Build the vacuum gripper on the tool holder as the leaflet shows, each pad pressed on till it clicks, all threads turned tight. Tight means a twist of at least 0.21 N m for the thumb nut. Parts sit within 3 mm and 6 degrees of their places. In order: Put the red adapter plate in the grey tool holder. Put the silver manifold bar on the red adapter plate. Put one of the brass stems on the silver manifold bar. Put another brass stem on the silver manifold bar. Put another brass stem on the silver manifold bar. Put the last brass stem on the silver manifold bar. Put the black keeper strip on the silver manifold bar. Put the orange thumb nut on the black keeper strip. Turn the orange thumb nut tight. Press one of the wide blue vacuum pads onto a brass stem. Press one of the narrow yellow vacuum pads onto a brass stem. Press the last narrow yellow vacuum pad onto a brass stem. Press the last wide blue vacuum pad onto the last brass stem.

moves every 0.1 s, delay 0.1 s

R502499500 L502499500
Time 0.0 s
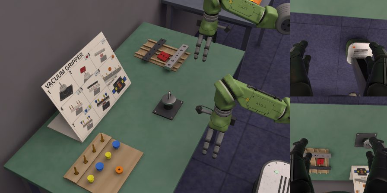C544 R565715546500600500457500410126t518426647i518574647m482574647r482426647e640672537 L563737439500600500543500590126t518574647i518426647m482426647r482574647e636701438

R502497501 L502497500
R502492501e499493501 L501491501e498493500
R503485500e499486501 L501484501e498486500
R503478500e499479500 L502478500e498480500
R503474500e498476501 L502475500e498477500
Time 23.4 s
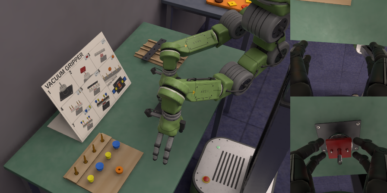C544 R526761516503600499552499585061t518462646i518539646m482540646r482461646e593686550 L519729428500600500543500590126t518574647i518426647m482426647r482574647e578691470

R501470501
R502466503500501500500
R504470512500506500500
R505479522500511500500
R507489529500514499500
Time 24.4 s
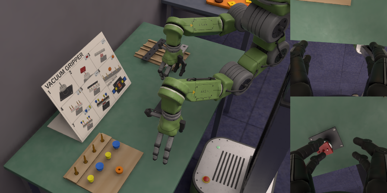C544 R529745536501600498578500562061t518462646i518539646m482540646r482461646e602684561 L519729428500600500543500590126t518574647i518426647m482426647r482574647e578691470

R508507535500517500500
R508508536501517500500
R507507536501518500500
R508507535501518500500
R508507535501518500500
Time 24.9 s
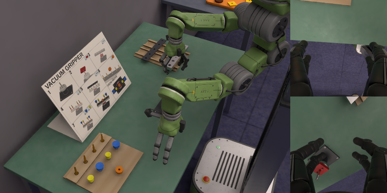C544 R533749555501600498595500533061t518462646i518539646m482540646r482461646e609688568 L519729428500600500543500590126t518574647i518426647m482426647r482574647e578691470

R508508535501518500500
R508508535501518500500
R507507535501517500500
R507507535501517500500
R508507535501518500500
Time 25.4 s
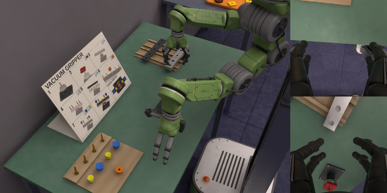C544 R537753574500600499600500499061t518462646i518539646m482540646r482461646e614691573 L519729428500600500543500590126t518574647i518426647m482426647r482574647e578691470

R508508535501518500500
R507507535501518500500
R507507534501517500500e501501507
R507507533501516500500e500500507
R506505528501514500500
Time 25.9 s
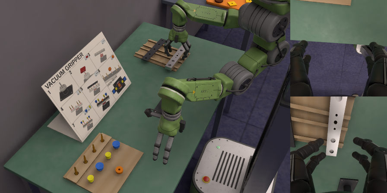C544 R540758593500600499594500466061t518462646i518539646m482540646r482461646e616693577 L519729428500600500543500590126t518574647i518426647m482426647r482574647e578691470

R505504521501511500500
R504503514500507500500
R503501509500505500500
R502500505
hold
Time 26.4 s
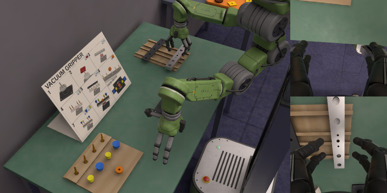C544 R542760604500600499586500449061t518462646i518539646m482540646r482461646e615694579 L519729428500600500543500590126t518574647i518426647m482426647r482574647e578691470

hold
hold
R501506500500498501500t500505500i500495500m500495500r500505500
R501513499500497501500
R501517499500498500500i500495500m500495500r500505500
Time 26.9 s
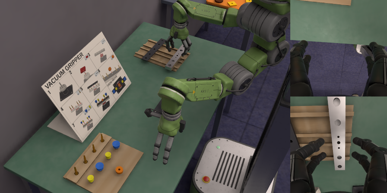C544 R543762604500600500587500450057t518464646i518537646m482537646r482463646e615694579 L519729428500600500543500590126t518574647i518426647m482426647r482574647e578691470

R501517500t500503500i500496500m500495500r500505500
R501515501t500510498i500485497m500485497r500515497
R501512500t500502500i500497500m500497500r500503500
R501507500t500497501i500503501m500503501r500496501
hold
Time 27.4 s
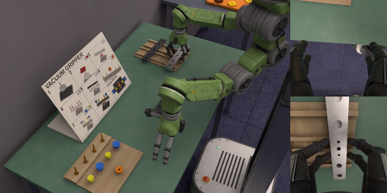C544 R542770604500600500587500451040t518471646i518527645m482528645r482473646e615697579 L519729428500600500543500590126t518574647i518426647m482426647r482574647e578691470

hold
hold
R502501501500499501500t500503500i500497500m500497500r500503500
R502502501t500509500i500491500m500491500r500509500
Rt500512500i500488500m500488500r500512500
